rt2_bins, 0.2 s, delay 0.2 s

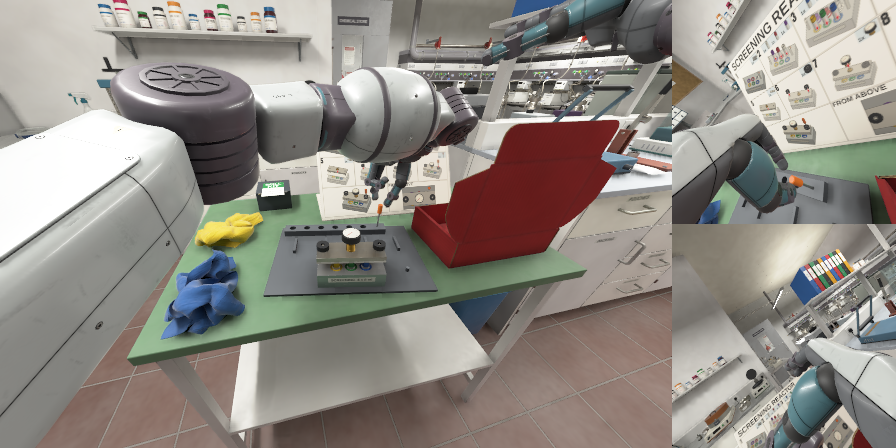R 650 -362 452, 78 57 -26, 62 -75 24, 119, tips 21 -14 152, 30 130 154, 6 130 155. L 809 -252 127, -5 18 -98, -86 -51 -5, 12, tips 22 -34 153, 24 -78 155, 9 -54 93. Camera 264 -17 404, 83 -16 -54, -19 -98 0

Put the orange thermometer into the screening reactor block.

0 128 128 128 128 128 128 0 128 128 128 128 128 128 128 128 128 127 127 121 126 128 128 233 128 128 128 128 126 128 128 128 128
